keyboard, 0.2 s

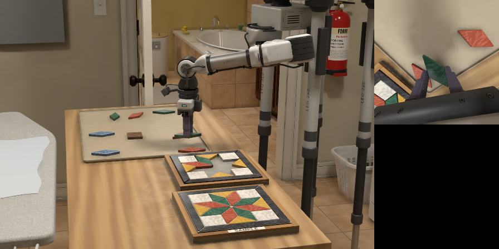R 2 597 1858, 0 100 0, 23 0 97, 37. Base. Camera 655, 0 29 96, 100 0 0

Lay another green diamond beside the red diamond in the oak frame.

> d6 r14 s42 q4 x6
